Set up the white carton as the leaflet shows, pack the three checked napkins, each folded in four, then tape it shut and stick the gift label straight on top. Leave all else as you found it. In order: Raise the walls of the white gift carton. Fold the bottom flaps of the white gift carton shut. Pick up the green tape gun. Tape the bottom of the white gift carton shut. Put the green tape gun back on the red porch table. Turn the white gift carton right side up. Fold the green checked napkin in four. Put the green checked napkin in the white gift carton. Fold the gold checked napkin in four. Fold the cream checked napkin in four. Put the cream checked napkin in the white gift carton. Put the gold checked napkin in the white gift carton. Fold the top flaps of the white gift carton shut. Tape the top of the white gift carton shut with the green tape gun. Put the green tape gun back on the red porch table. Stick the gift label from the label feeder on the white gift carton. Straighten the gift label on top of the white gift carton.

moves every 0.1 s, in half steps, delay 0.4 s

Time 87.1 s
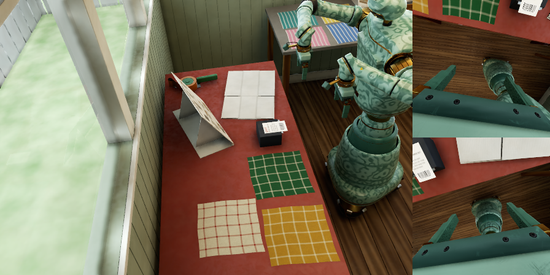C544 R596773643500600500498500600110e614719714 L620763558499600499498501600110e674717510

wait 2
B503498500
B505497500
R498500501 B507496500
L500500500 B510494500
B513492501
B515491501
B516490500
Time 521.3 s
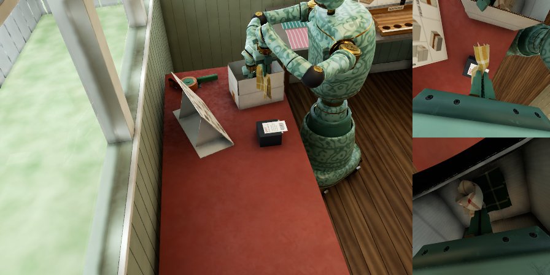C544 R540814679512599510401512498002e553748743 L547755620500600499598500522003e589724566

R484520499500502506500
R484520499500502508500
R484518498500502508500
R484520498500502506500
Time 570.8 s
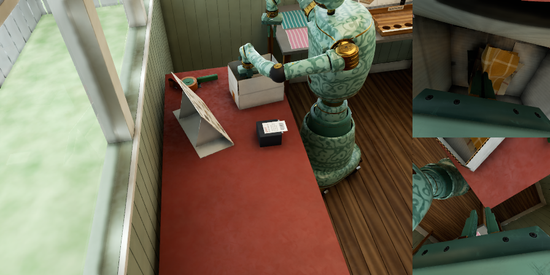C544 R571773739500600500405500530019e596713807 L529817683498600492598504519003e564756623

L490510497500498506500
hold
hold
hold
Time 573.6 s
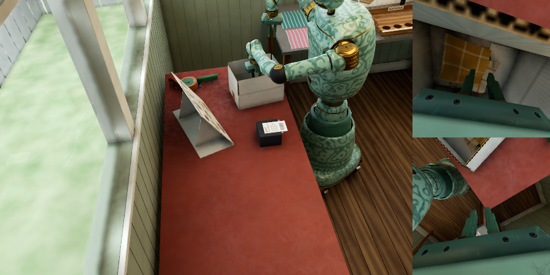C544 R571773739500600500405500530019e596713807 L544812689506600503597494523028e564755620

hold
L500512500501500502490
L499524502501500502482
L499528502501500502500
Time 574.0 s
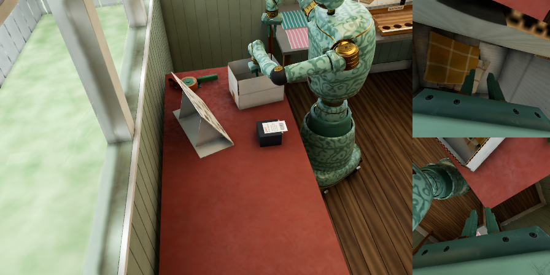C544 R571773739500600500405500530019e596713807 L549813691511599506597488523028e564757618

L499528502501500504490
L499528502
L499526502501500504500e506526502
L502520501501498502500
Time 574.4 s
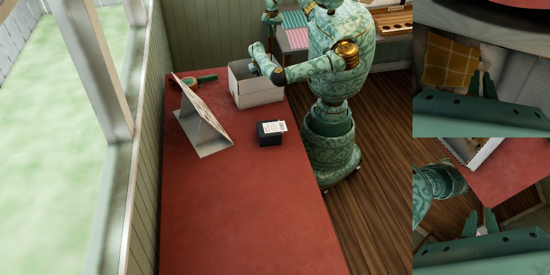C544 R571773739500600500405500530019e596713807 L549816691510599507597489523009e565759618

L506512502
L508510502501500498500
L508510502
L506510500
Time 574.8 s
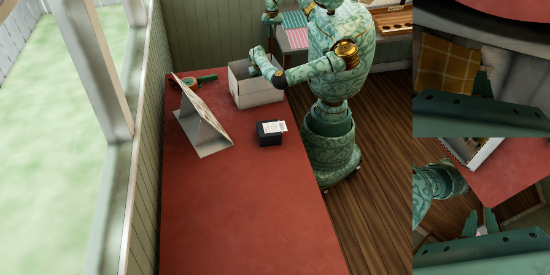C544 R571773739500600500405500530019e596713807 L549823692507599507597491523000e566763619

L506510500501500498500
L508506502
L510504503501500496500
L510504501501500496500
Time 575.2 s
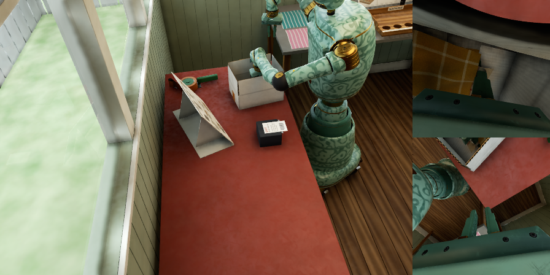C544 R571773739500600500405500530019e596713807 L550825692508599508597490523000e567766619

L510504501501500496500
L512504501501500496500
L512504503502500494500
L510502503
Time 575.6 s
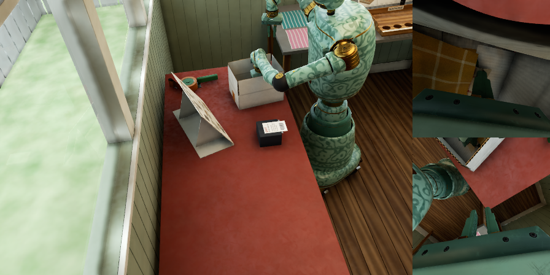C544 R571773739500600500405500530019e596713807 L551827692511599508596488523000e567767619

L510500503501500496500
L510502501501500496500
L510502501501500496500
L512500501502500494500
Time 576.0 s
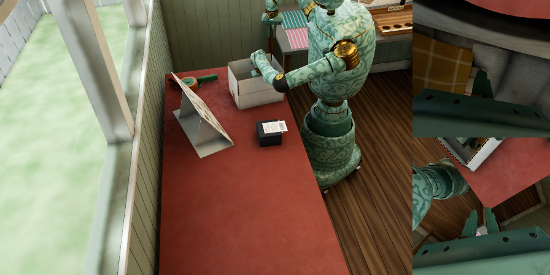C544 R571773739500600500405500530019e596713807 L554828693514599509596484523000e568768619

L512500503
L506492502501500498500
L502482499
L501478498
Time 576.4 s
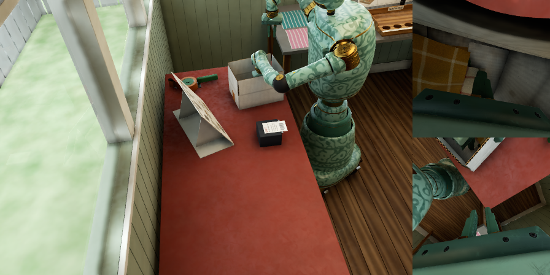C544 R571773739500600500405500530019e596713807 L556828693517598510595481523000e568769619

L502478499
L502478499
L499478498498500499510
L493472494498500501506
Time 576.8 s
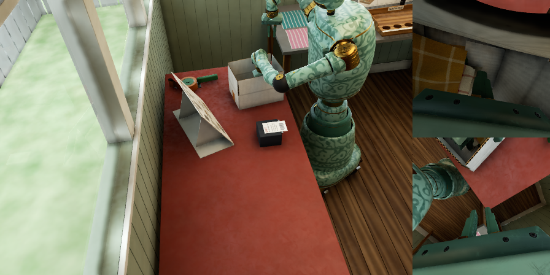C544 R571773739500600500405500530019e596713807 L557826693519598510595479523000e567768618

L488468492497502503504
L486466492496502505500
L484466491495500505504
L484464489495500505500
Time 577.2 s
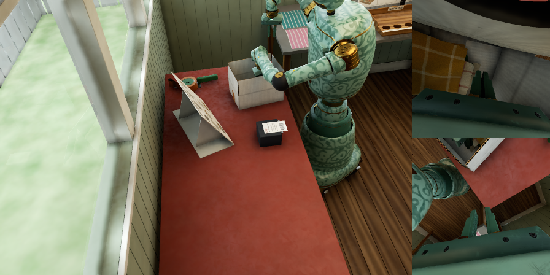C544 R571773739500600500405500530019e596713807 L557821693518598510595480523010e566765618

L486466492496500505500
L491480495
hold
L501500498
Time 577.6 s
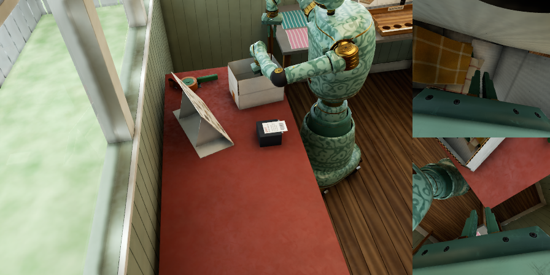C544 R571773739500600500405500530019e596713807 L553813691515599506596484523007e565759618

hold
L501496498499500502503
L495476495497502503500
L491452489496502505500
L491444489496502507500
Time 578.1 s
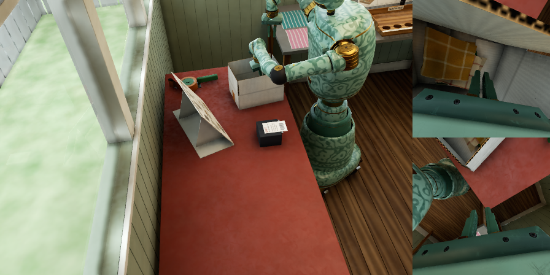C544 R571773739500600500405500530019e596713807 L551810690513599506596486523007e564755617

L489444488496502507504
L489444488496500507500
L487444486496502507500e499462496
L483450487496506505500
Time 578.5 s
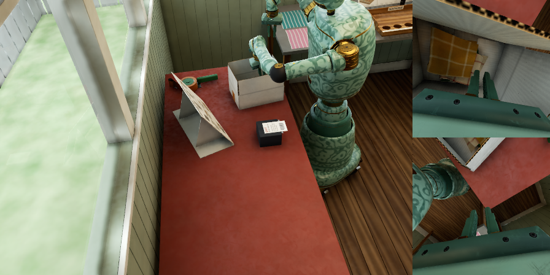C544 R571773739500600500405500530019e596713807 L550805689511599504597489523010e563750617

L477454487499510504504
L472458488499512504500
L472458488499512504500
L472456488499512504500
